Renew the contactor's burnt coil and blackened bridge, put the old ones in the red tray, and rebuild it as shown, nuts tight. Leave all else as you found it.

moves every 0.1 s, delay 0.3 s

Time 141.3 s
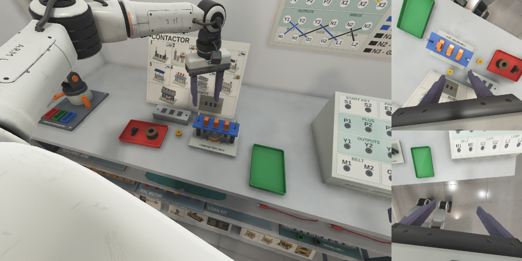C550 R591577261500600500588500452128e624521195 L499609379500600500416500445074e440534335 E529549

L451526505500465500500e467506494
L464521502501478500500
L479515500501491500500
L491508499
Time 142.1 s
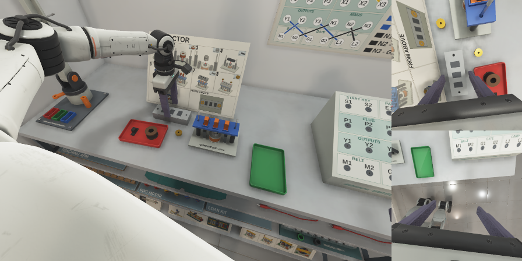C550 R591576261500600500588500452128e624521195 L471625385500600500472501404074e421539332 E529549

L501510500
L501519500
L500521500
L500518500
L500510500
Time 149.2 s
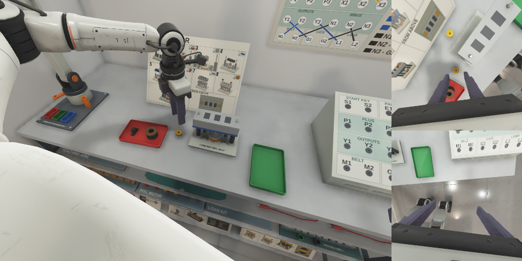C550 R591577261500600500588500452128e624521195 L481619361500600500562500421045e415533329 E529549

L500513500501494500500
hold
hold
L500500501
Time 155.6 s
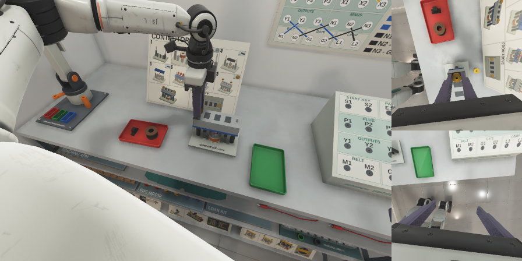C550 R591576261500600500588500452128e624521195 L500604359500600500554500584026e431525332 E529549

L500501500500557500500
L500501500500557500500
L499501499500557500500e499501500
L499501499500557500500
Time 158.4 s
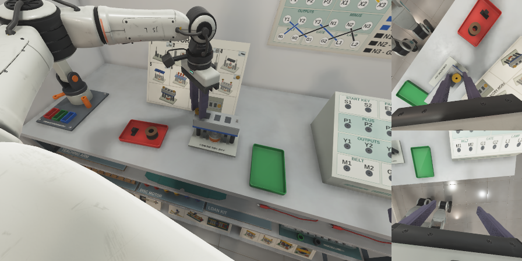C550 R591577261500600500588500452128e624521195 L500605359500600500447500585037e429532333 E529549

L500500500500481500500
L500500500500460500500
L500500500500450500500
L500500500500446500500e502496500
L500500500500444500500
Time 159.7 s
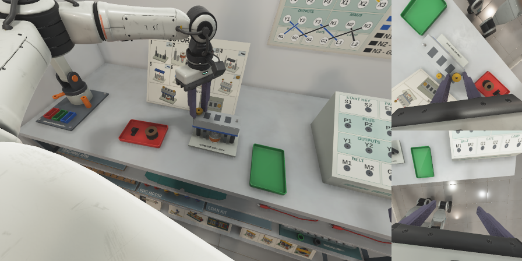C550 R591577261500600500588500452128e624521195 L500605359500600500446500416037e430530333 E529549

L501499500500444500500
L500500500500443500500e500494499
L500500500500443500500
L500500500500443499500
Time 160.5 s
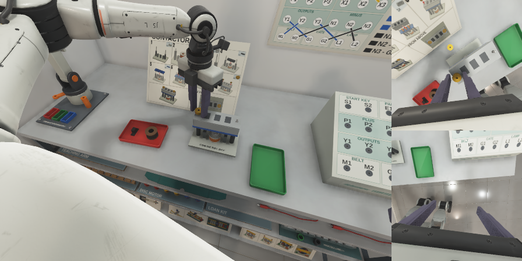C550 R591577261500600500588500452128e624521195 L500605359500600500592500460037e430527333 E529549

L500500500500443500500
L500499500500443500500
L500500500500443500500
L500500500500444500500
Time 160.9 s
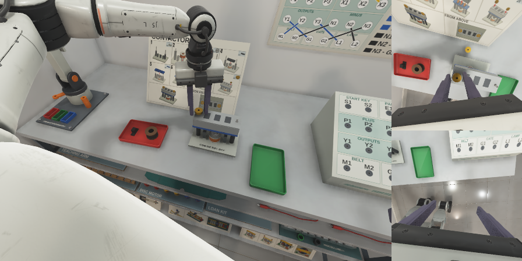C550 R591577261500600500588500452128e624521195 L500604359500600500594500533037e430525333 E529549

L501500500500446500463e502494499
L501500500500456500500
L500500500500469500500
L499500500500484500500
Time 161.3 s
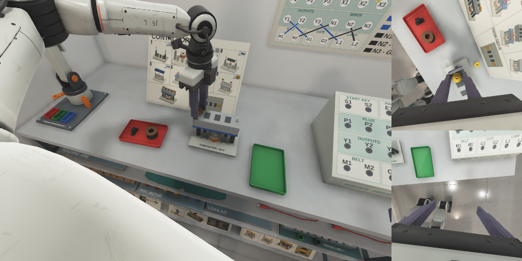C550 R591576261500600500588500452128e624521195 L500604359500600500527500596037e431524332 E529549

hold
hold
L500500500500500500500
hold
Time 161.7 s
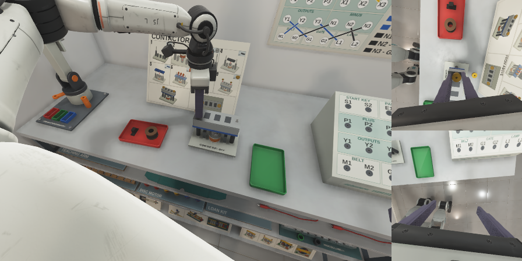C550 R591577261500600500588500452128e624521195 L500604358500600500498500600027e431523332 E529549

hold
L500500500500519500500
L500500500500540500500
L500500500500550500500
L500500501500554500500e498502500
L500500501500557500500
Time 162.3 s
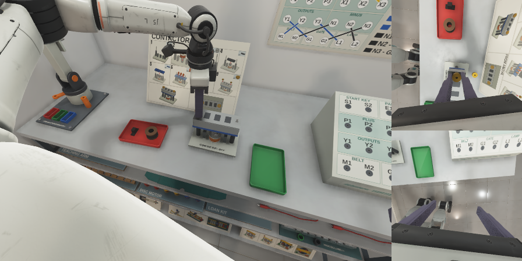C550 R591577261500600500588500452128e624521195 L500604358500600500518500598026e431524332 E529549

L500500501500557500500
L500500501500557500500
L500500501500557501500
L500500501500557501500e501500500
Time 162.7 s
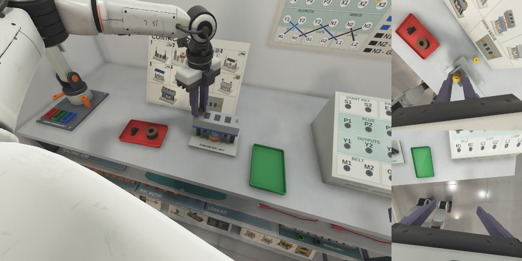C550 R591577261500600500588500452128e624521195 L500605358500600500590500543026e430526333 E529549

L500500501500557500500
L500500501501557500500
L500500501501557500500
L500500501500557500500
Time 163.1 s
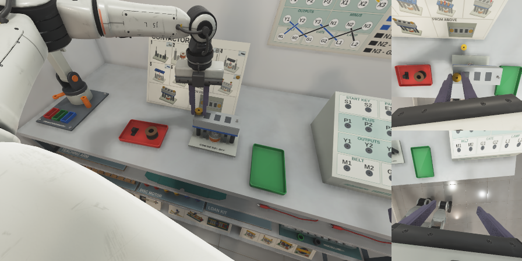C550 R591577261500600500588500452128e624521195 L500605358500600499591500459026e430527333 E529549

L500500501500557500500
L500500501501557500500e500500500
L500500501501557500500
L500500501500557500500
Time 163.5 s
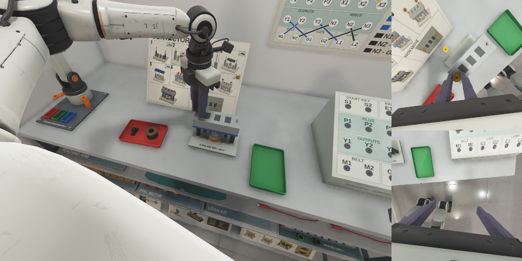C550 R591577261500600500588500452128e624521195 L500605358500600500538500408026e430529333 E529549

L500500500500556500500
L500500500501556500500
L500500500500557500500e500500500
L500500500500557500500
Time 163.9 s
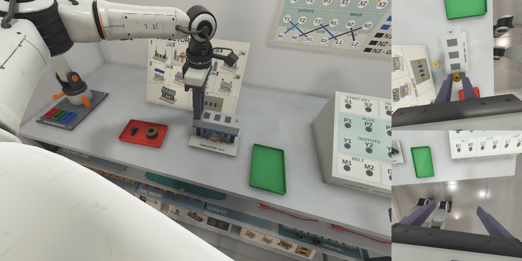C550 R591576261500600500588500452128e624521195 L500605359500600500455500411026e430530333 E529549

L500500500500557500500
L500500500500557500500
L500500500500557500500
L500500500500557500500e500500500
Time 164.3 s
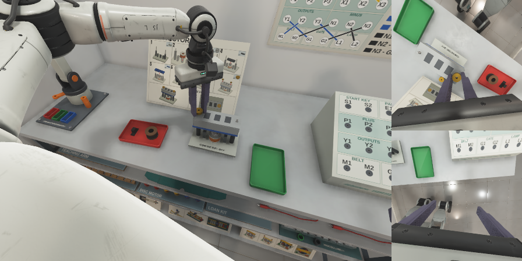C550 R591577261500600500588500452128e624521195 L500605359500600500401500487026e430531333 E529549

L500500500500555500511
L500500500500544500500
L500500500500531500500
L500500500500516500500
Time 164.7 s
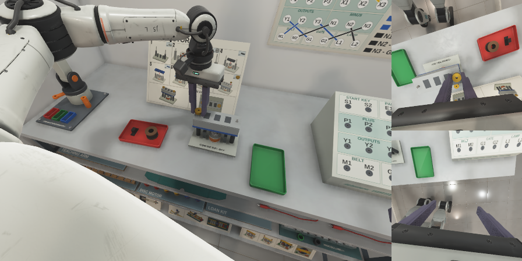C550 R591577261500600500588500452128e624521195 L500605359500600500419500558026e430532333 E529549

L500500500500505500500
hold
hold
hold
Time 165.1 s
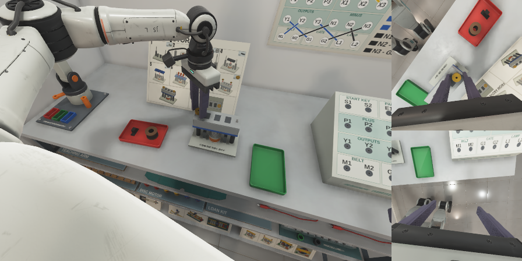C550 R591577261500600500588500452128e624521195 L500605359500600500447500585037e430533333 E529549

hold
L500500500500480500500
L500500500500460500500
L500500500500450500500e501497500
L500500499500446500500
L500500500500444500500
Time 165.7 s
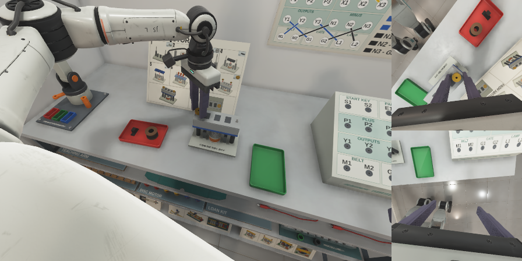C550 R591577261500600500588500452128e624521195 L500605359500600500431500572037e430533333 E529549

L500500500500443499500e501496500
L500500500500443499500
L500499500500443500500
L500500500500443500500
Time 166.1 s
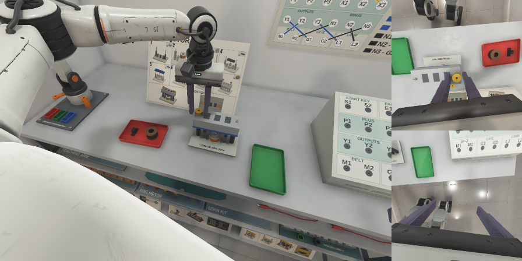C550 R591577261500600500588500452128e624521195 L500605358500600500401500488037e430531333 E529549

L500500500500443500500
L500500500500443500500e500494499
L500500500500443500500
L500500500500443499500
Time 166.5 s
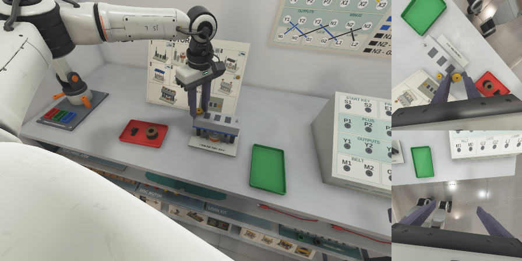C550 R591577261500600500588500452128e624521195 L500605359500600500445500416037e430531333 E529549

L500500500500443499500
L500500500500444500500
L500500500500444500500
L500500500500443500500e500494499
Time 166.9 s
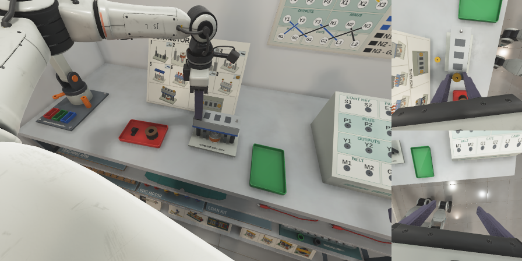C550 R591577261500600500588500452128e624521195 L500605359500600500518500402037e430529333 E529549

L500500500500443500500
L500500500500443500500
L500500500500443500500
L500500500500443500500
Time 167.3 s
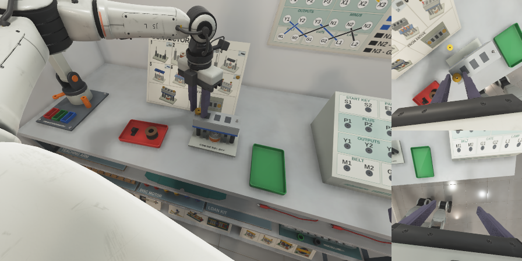C550 R591577261500600500588500452128e624521195 L500605359500600500586500450037e430527333 E529549

L500500500500443500500e501494499
L500500500500443500500
L501499500500443500500
L500500500500444500500
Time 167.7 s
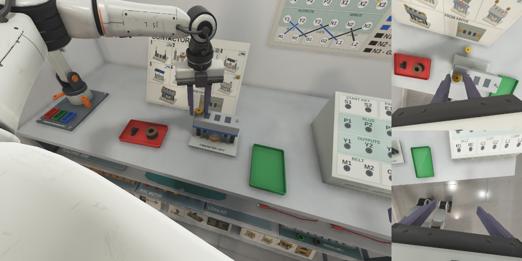C550 R591577261500600500588500452128e624521195 L500605359500600500594500533037e430526333 E529549

L500500500500446500463
L500500500500456500500
L500500500500469500500e501495499
L500500500500484500500
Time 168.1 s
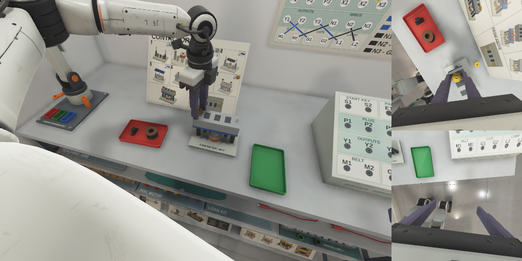C550 R591577261500600500588500452128e624521195 L500605359500600500536500593037e431525332 E529549

L500500500500495500500
hold
hold
hold
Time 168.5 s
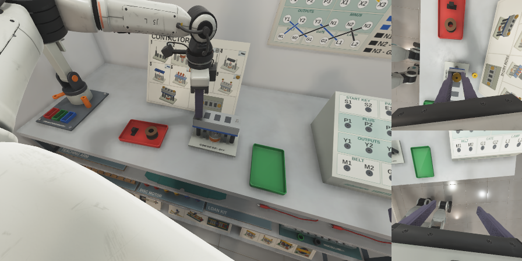C550 R591576261500600500588500452128e624521195 L500605358500600500498500600026e431523332 E529549

hold
L500500500500520500500
L500500500500540500500
L500500500500550500500
L500500500500554500500
L500500500500556500500e498502500
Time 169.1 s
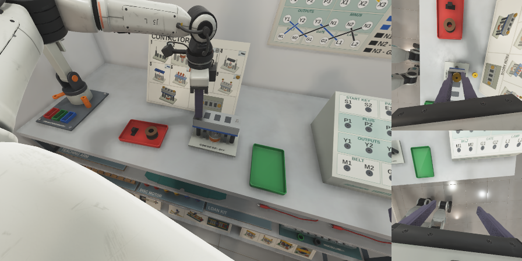C550 R591576261500600500588500452128e624521195 L500605358500600500527500596026e431524332 E529549

L500500500500557500500
L500500500500557500500
L500500500500557500500
L500500500500557500500
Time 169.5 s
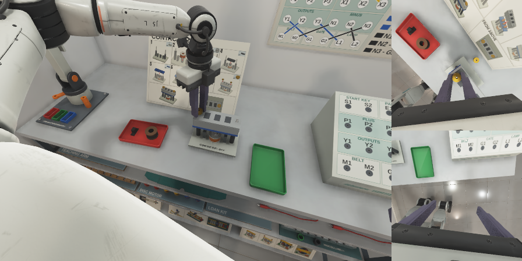C550 R591577261500600500588500452128e624521195 L500605358500600500585500553026e430526333 E529549

L500500500500557500500e500501500
L500500500500557500500
L500500500500557500500
L500500500500557500500
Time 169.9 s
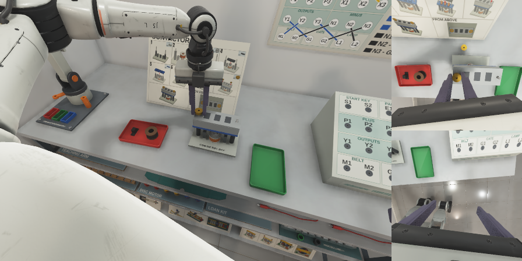C550 R591577261500600500588500452128e624521195 L500605358500600500592500460026e430528333 E529549

L500500500500557500500
L500500500500557500500e500500500
L500500500500557500500
L500500500500557500500
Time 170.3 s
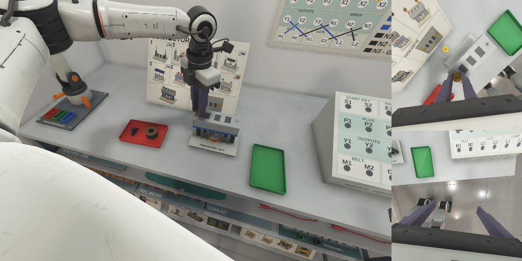C550 R591577261500600500588500452128e624521195 L500605358500600500529500404026e430529333 E529549

L500500500500556500500
L500500500500556500500
L500500500500557500500
L500500500500557500500e500500500
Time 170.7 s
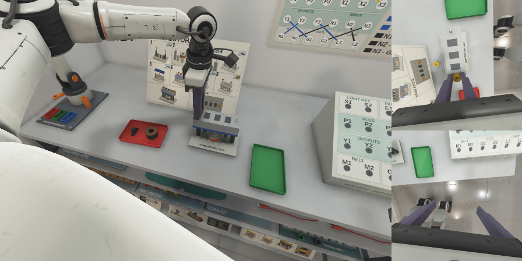C550 R591577261500600500588500452128e624521195 L500605358500600500455500411026e430530333 E529549

L500500500500557500500
L500500500500557500500
L500500500500557500500
L500500500500557500500
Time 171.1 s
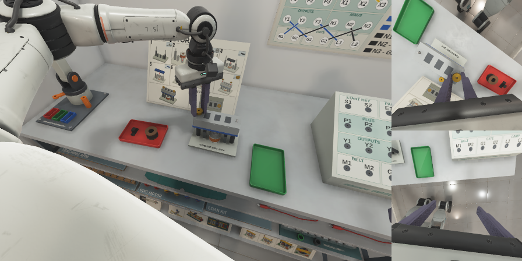C550 R591577261500600500588500452128e624521195 L500605358500600500403500476026e430531333 E529549

L500500500500555500511e501498500
L500500500500544500500
L500500500500531500500
L500500500500516500500
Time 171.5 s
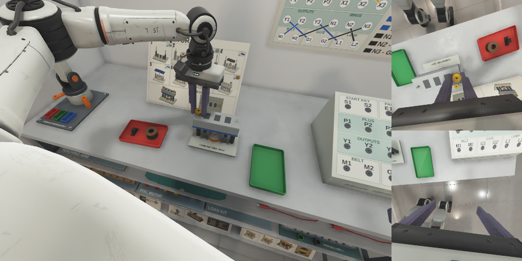C550 R591577261500600500588500452128e624521195 L500605358500600500425500566026e430532333 E529549

hold
hold
L500500500500500500500
hold
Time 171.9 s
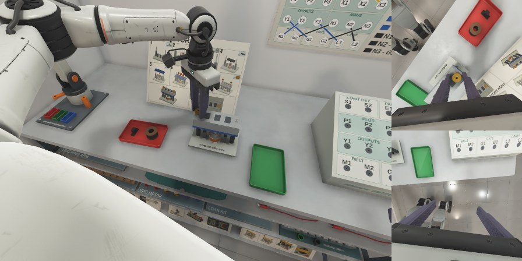C550 R591577261500600500588500452128e624521195 L500605358500600500447500585037e430532333 E529549

hold
L500500500500480500500
L500500500500460500500
L500500500500450500500
L500500500500446500500
L500500500500444500500e501497500
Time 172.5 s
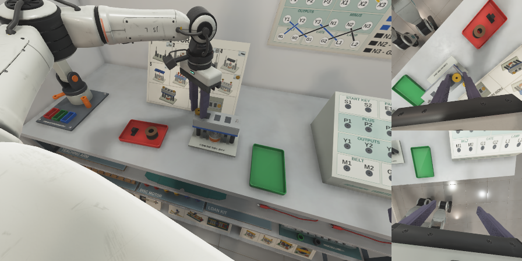C550 R591577261500600500588500452128e624521195 L500605359500600500425500566037e430532333 E529549

L500500500500443500500
L500500500500443499500
L500500500500443499500e498496499
L500500500500443500500
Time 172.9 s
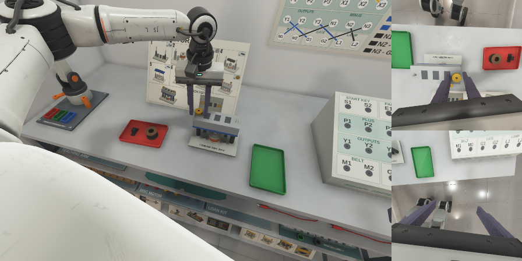C550 R591577261500600500588500452128e624521195 L500605358500600500403500477037e430532333 E529549

L501499500500443500500
L500500500500443500500
L500500500500443500500
L500500500500444500500e499495499
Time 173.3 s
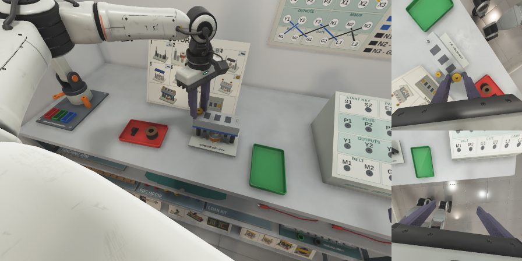C550 R591577261500600500588500452128e624521195 L500605358500600500445500416037e430530333 E529549

L500500500500444500500
L500500500500443499500
L500500500500443500500
L500500500500443500500
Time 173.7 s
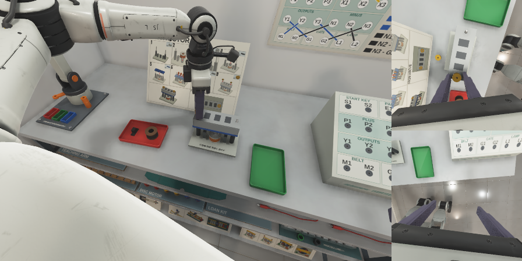C550 R591577261500600500588500452128e624521195 L500605359500600500538500408037e430529333 E529549

L500500500500443500500e501494499
L500500500500443500500
L500499500500443500500
L500500500500444500500
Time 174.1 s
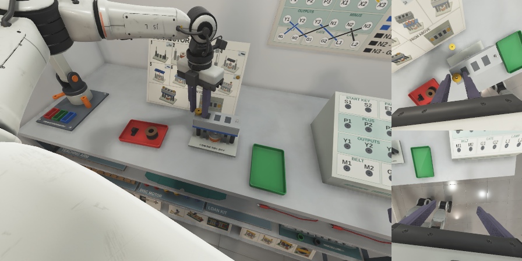C550 R591577261500600500588500452128e624521195 L500605359500600500595500470037e430528333 E529549

L500500500500444500500
L500500500500443500500e501494499
L500500500500443500500
L500500500500443500500
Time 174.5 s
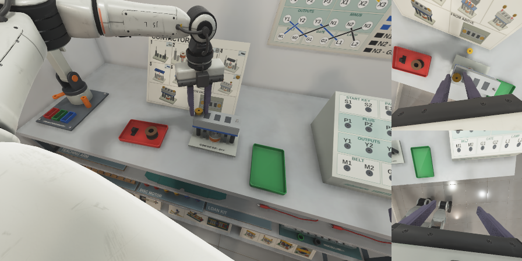C550 R591576261500600500588500452128e624521195 L500605359500600500585500553037e430526333 E529549

L500500500500445500463
L500500500500456500500
L500500500500470500500
L500500500500484500500
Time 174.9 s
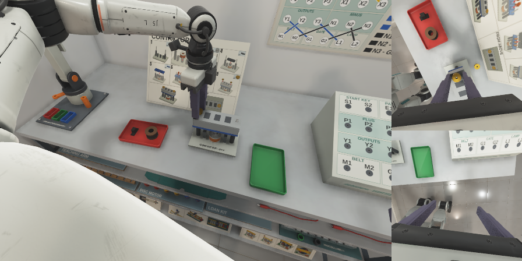C550 R591576261500600500588500452128e624521195 L500605359500600500519500598037e431524332 E529549

hold
hold
hold
hold
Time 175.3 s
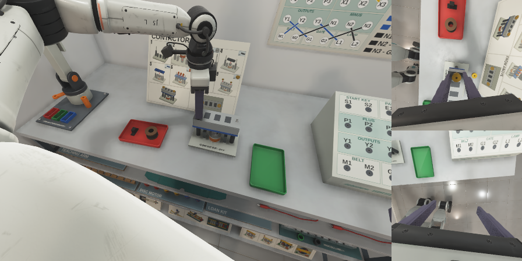C550 R591576261500600500588500452128e624521195 L500605359500600500498500600037e431524332 E529549

hold
hold
L500500500500519500500
L500500500500540500500e500500500
L500500500500550500500
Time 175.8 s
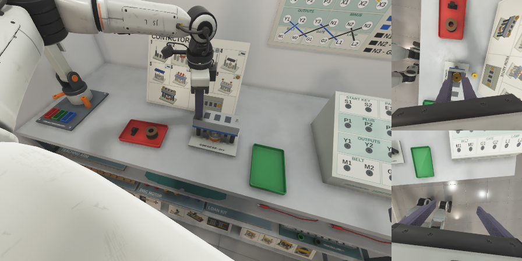C550 R591576261500600500588500452128e624521195 L500605358500600500498500600025e431524332 E529549

L500500500500554500500
L500500500500557500500
L500500500500557500500
L500500500500557500500e501503501
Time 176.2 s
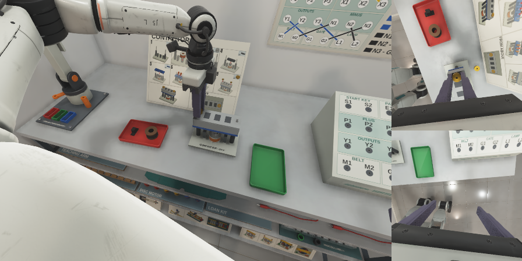C550 R591576261500600500588500452128e624521195 L500605358500600500555500584025e430525332 E529549

L500500500500557500500
L500500500501557500500
L500500500501557500500
L500500500500557500500e500500500
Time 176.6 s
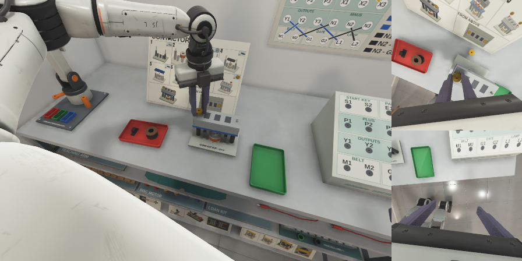C550 R591577261500600500588500452128e624521195 L500605358500600500600500502025e430527333 E529549

L500500500500557501500
L500500500500557500500
L500500500500557500500
L500500500500557500500
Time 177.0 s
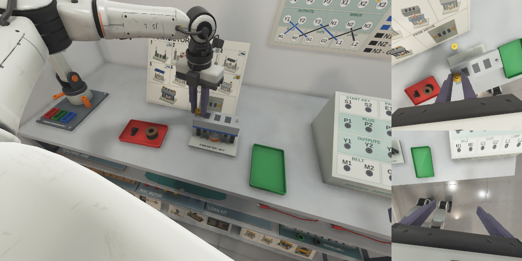C550 R591577261500600500588500452128e624521195 L500605358500600500574500433025e430528333 E529549

L500500500500557500500
L500500500501557500500e500500500
L500500500501557500500
L500500500500557500500
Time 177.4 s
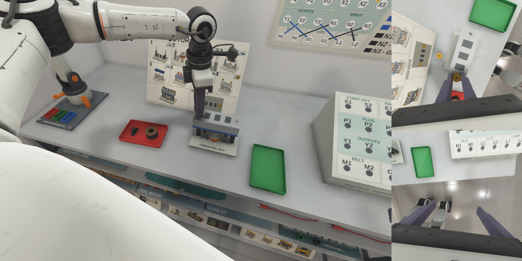C550 R591577261500600500588500452128e624521195 L500605358500600500485500401025e430530333 E529549

L500500500500557500500
L500500500500557500500
L500500500500557500500e500500500
L500500500500557500500
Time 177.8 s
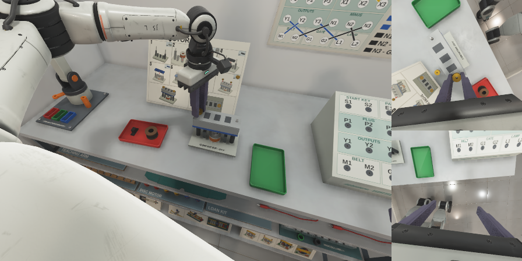C550 R591576261500600500588500452128e624521195 L500605358500600500415500447025e430531333 E529549

L500500500500557500500
L500500500500556500500
L500500500500554500512
L500500500500544500500e500499500
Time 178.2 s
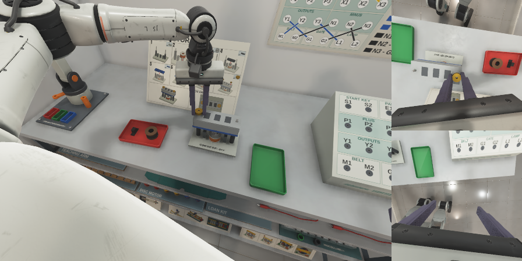C550 R591576261500600500588500452128e624521195 L500605358500600500402500520025e430532333 E529549

L500500500500531500500
L500500500500516500500
L500501500500505500500
hold
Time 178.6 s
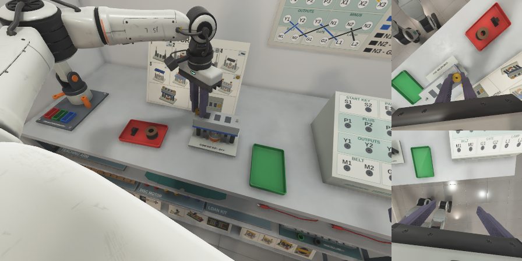C550 R591577261500600500588500452128e624521195 L500605359500600500440500580037e430532333 E529549

hold
hold
hold
L500500500500481500500
L500500500500461500500
